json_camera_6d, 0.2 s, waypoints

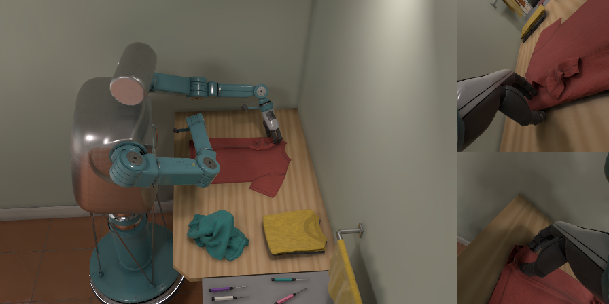R -137 -53 2079, -2 71 70, 11 -70 71, 38, tips 15 20 124, 21 73 125, 4 73 125. L 198 -63 2097, 12 70 71, -47 -59 66, 40, tips 15 -19 124, 21 -74 125, 4 -75 125. Base. Camera 2220, 2 -71 -71
{"right": {"position": [-0.137, -0.053, 2.079], "rotation": [-0.994, -0.088, 0.064, 0.107, -0.698, 0.708], "gripper": 0.038, "thumb": [0.015, 0.020, 0.124], "index": [0.021, 0.073, 0.125], "middle": [0.004, 0.073, 0.125]}, "left": {"position": [0.198, -0.063, 2.097], "rotation": [-0.875, 0.412, -0.254, -0.468, -0.587, 0.661], "gripper": 0.040, "thumb": [0.015, -0.019, 0.124], "index": [0.021, -0.074, 0.125], "middle": [0.004, -0.075, 0.125]}, "base": [0.000, 0.000, 0.000]}

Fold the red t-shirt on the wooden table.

{"right": {"position": [-0.137, -0.050, 2.080], "rotation": [-0.994, -0.090, 0.063, 0.108, -0.699, 0.707], "gripper": 0.035, "thumb": [0.016, 0.024, 0.124], "index": [0.021, 0.071, 0.125], "middle": [0.004, 0.073, 0.125]}, "left": {"position": [0.199, -0.061, 2.099], "rotation": [-0.875, 0.411, -0.255, -0.468, -0.589, 0.659], "gripper": 0.039, "thumb": [0.015, -0.021, 0.124], "index": [0.021, -0.073, 0.125], "middle": [0.004, -0.075, 0.125]}, "base": [0.000, 0.000, 0.000]}
